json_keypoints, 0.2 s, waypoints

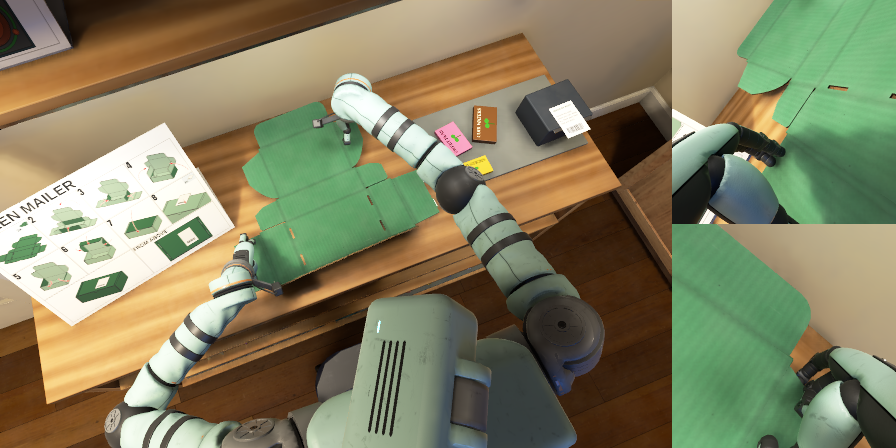R 667 -104 861, -33 6 -94, 93 -16 -34, 29, tips 13 11 91, 13 68 92, 6 37 63. L 447 201 832, 2 0 -100, -98 19 -2, 81, tips 11 9 104, 18 -87 105, 3 -86 103. Base. Camera 132 82 1826, 32 -9 -94, -34 -94 -3
{"right": {"points": [706.9, -112.0, 973.6, 644.5, -100.4, 868.9, 690.1, -108.4, 852.4], "thumb": [13.1, 10.5, 90.6], "index": [12.8, 68.0, 91.7], "middle": [6.0, 36.7, 62.6]}, "left": {"points": [444.4, 200.7, 952.0, 397.6, 210.0, 831.0, 496.4, 191.2, 833.1], "thumb": [11.5, 9.3, 103.5], "index": [18.0, -87.1, 104.7], "middle": [3.1, -86.3, 103.5]}, "base": [0.0, 0.0, 0.000]}

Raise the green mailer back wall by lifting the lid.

{"right": {"points": [686.3, -111.1, 1014.3, 627.4, -104.6, 907.2, 673.7, -109.4, 892.5], "thumb": [13.0, 10.3, 90.4], "index": [13.0, 66.4, 90.9]}, "left": {"points": [445.1, 201.4, 935.6, 395.7, 210.5, 815.6, 494.5, 191.5, 815.7], "thumb": [13.5, 8.0, 104.3], "index": [18.1, -87.3, 104.6], "middle": [4.0, -87.6, 106.6]}, "base": [-0.1, 0.0, 0.000]}
